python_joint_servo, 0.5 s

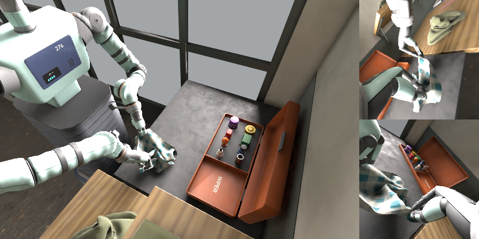R joints 78 52 -92 107 -156 53 -124, 500 -99 838, -1 1 -100, 89 45 0, 0, tips 13 30 105, 18 42 106, 4 42 106. L joints 29 19 -42 119 46 -105 62, 403 19 839, -1 1 -100, -87 49 1, 0, tips 10 -31 106, 14 -43 105, 3 -41 106. Torso joints 251. Base. Camera 801 -325 1527, -32 55 -77, 88 47 -3
right.servo_j([1.353, 0.909, -1.603, 1.864, -2.718, 0.929, -2.171])
right.gripper.move(0.000)
right.move_thumb(0.013, 0.030, 0.105)
right.move_index(0.018, 0.042, 0.106)
right.move_middle(0.004, 0.042, 0.106)
left.servo_j([0.503, 0.329, -0.733, 2.076, 0.805, -1.825, 1.081])
left.gripper.move(0.000)
left.move_thumb(0.010, -0.031, 0.106)
left.move_index(0.014, -0.043, 0.105)
left.move_middle(0.003, -0.041, 0.106)
torso.move(0.251)
base.move(0.000, 0.000, 0.000)

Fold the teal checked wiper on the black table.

right.servo_j([1.474, 0.871, -1.576, 2.025, -2.851, 1.425, -1.913])
right.move_thumb(0.014, 0.048, 0.099)
right.move_index(0.016, 0.031, 0.101)
right.move_middle(0.004, 0.035, 0.103)
left.servo_j([0.570, 0.383, -0.562, 2.180, 1.078, -2.043, 1.131])
left.move_thumb(0.014, -0.051, 0.099)
left.move_index(0.017, -0.032, 0.102)
left.move_middle(0.004, -0.034, 0.102)
